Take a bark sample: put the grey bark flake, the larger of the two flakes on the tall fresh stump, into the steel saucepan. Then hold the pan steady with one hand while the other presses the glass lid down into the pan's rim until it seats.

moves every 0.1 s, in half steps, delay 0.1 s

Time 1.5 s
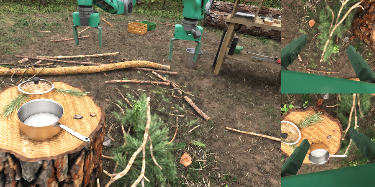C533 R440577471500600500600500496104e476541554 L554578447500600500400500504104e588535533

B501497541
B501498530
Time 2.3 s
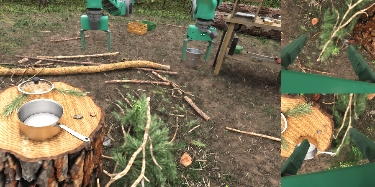C533 R453577457500600500599500510104e477541545 L569578450500600500401500490104e590535539

L500502500
R500506500e500506500 L500506500e500506500
R500516500e500516500 L500514500e500516500
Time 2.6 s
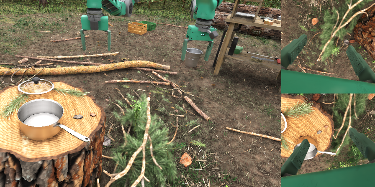C533 R453577457500600500599500510104e477541545 L569578450500600500401500490104e590535539

R500526500e500526500 L500524500e500526500
R500532500e500534500 L500534500e500534500
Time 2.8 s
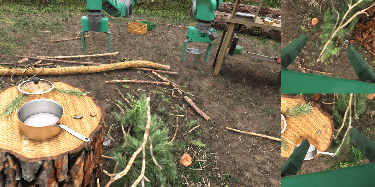C533 R453580457500600500599500510104e477543545 L569580450500600500401500490104e590537539

R500540500e500540500 L500542500e500540500
R500548500e500546500 L500550500e500546500
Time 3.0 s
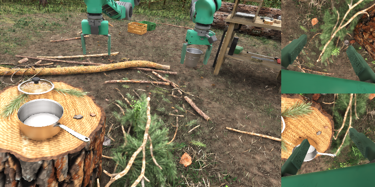C533 R453583457500600500599500510104e477546545 L569584449500600500401500490104e590540539

R500558500e502552501 L500556500e501552503
R500558500e502554501 L500558500e501554503
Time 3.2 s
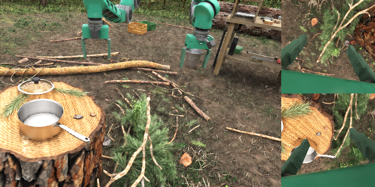C533 R453588457500600500599500510104e477550545 L569589449500600500401500490104e590544539

R500550500e500550500 L500550500e500550500
R500548500e500548500 L500548500e500548500
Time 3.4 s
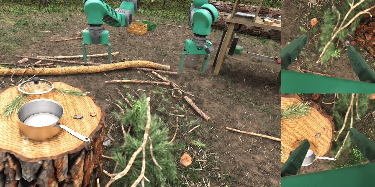C533 R453594457500600500599500510104e477556545 L569595450500600500401500490104e590550540

R500548500e500548500 L500546500e500548500
R500548500e500548500 L500548500e500548500
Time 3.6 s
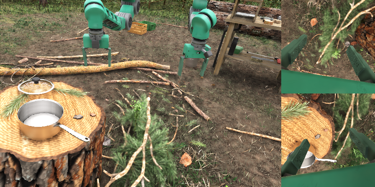C533 R453599457500600500599500510104e477561545 L569600449500600500401500490104e590555540

R500546500e500548500 L500546500e500548500
R500548500e500548500 L500548500e500548500
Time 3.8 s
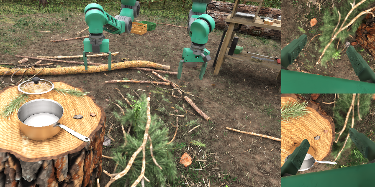C533 R453604457500600500599500510104e477566545 L569605450500600500401500490104e590560540

R500546500e500548500 L500546500e500546500
R500546500e500546500 L500546500e500546500
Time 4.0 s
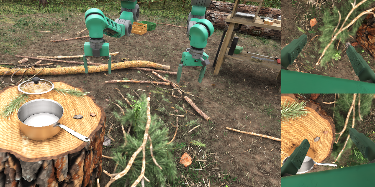C533 R453609457500600500599500510104e477571545 L569609450500600500401500490104e590565540

R500544500e500544500 L500544500e500544500
R500546500e500546500 L500546500e500546500
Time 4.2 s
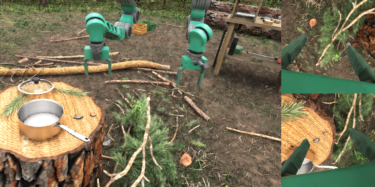C533 R453613457500600500599500510104e477575545 L569614450500600500401500490104e590569540

R500544500e500546500 L500544500e500546500
R500546500e500546500 L500546500e500546500
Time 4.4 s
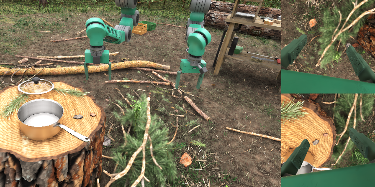C533 R453618457500600500599500510104e477580545 L569619450500600500401500490104e590574540

R500546500e500546500 L500546500e500546500
R500546500e500546500 L500546500e500546500
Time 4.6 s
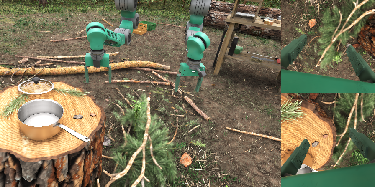C533 R453621457500600500599500510104e477584545 L569622450500600500401500490104e590578540

R500546500e500546500 L500546500e500546500
R500544500e500544500 L500544500e500544500
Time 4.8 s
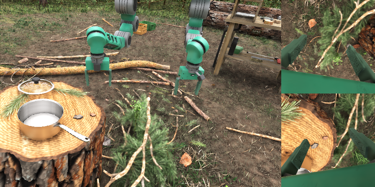C533 R453627457500600500599500510104e477589545 L569628450500600500401500490104e590583540

R500542500e500542500 L500542500e500542500
R500540500e500540500 L500540500e500542500
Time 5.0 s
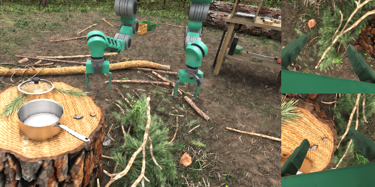C533 R453631457500600500599500510104e477594545 L569632450500600500401500490104e590587540

R500540500e500542500 L500540500e500542500
R500542500e500542500 L500542500e500542500
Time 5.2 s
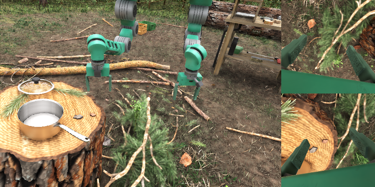C533 R453636457500600500599500510104e477598545 L569636450500600500401500490104e590592540

R500542500e500542500 L500542500e500542500
R500542500e500542500 L500542500e500542500
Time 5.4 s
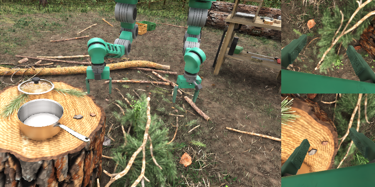C533 R453640457500600500599500510104e477602545 L569641450500600500401500490104e590596540

R500538500e500540500 L500538500e500540500
R500532500e499536497 L500532500e500536500
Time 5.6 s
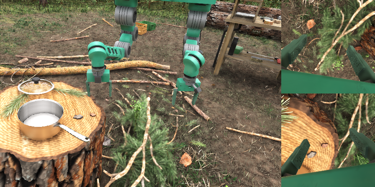C533 R453644457500600500599500510104e477606545 L569645450500600500401500490104e590600540

R500522500e499528497 L500522500e499528497
R500512500e499516497 L500512500e499516497
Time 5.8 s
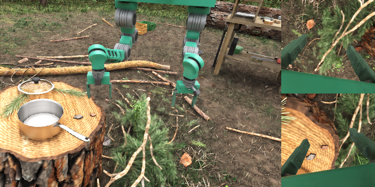C533 R453647458500600500599500510104e477610545 L569648450500600500401500490104e590604540

Re500506500
hold
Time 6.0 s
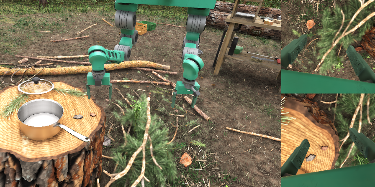C533 R453648458500600500599500510104e477612545 L569648450500600500401500490104e590606539

hold
hold
R494502491502484501460
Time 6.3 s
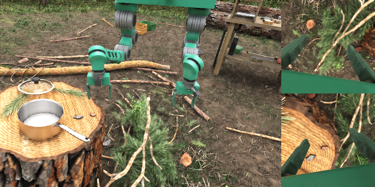C533 R453648458500600500599500510104e477612545 L569649450500600500401500490104e590606539

R486504481503468502460e492498476
R478504471505450503460e490494465 L499500497
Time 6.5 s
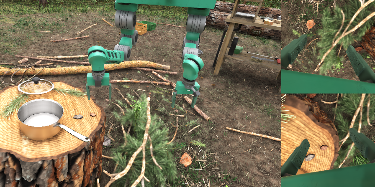C533 R452648457500600501599500517104e476612544 L569649450500600500401500490104e590606539

R473504465508436503500e487482458 Le499502497
R469504460509426504500
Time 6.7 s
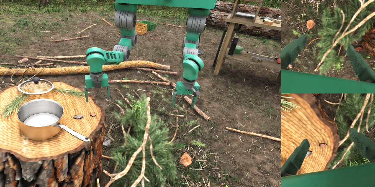C533 R450648454498600503594501535103e475611541 L569649450500600500401500490104e590606539

R467506459508424506460
R467508459508422506460
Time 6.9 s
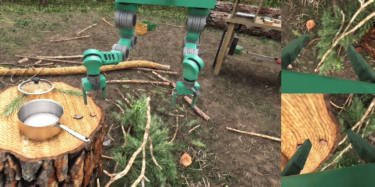C533 R447649449496600506581500558087e474608536 L569648449500600500401500490104e590606539

R467506459508422506466
R468506457507422504500
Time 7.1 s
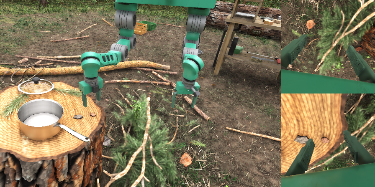C533 R444650445493599507563499578069e473606531 L569649449500600500401500490104e590606539

R466506456508422503500
R466506456509422504500
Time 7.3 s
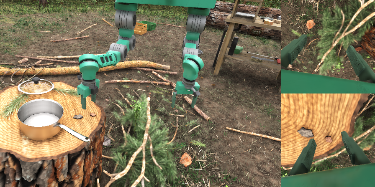C533 R441650442490599507546498589064e472604527 L569649449500600500401500490104e590606539

R466506456508422506500
R468506457507426504500
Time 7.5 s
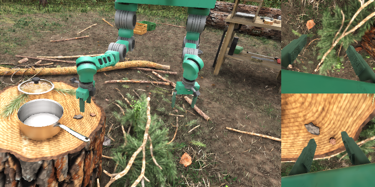C533 R437651437486599508513494599061e470602523 L569649449500600500401500490104e590606539

R470506461507430504500
R476504467505444503500
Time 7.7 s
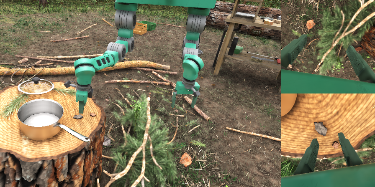C533 R434651432483598507488491599049e470601520 L569649449500600500401500490104e590606539

R484502477503460502500
R492502487502480501500
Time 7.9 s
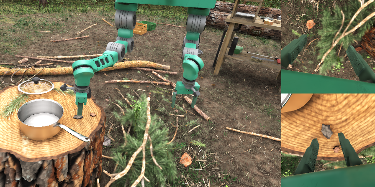C533 R431652429481598505470489595049e469600517 L569649449500600500401500490104e590606539

hold
R500502500
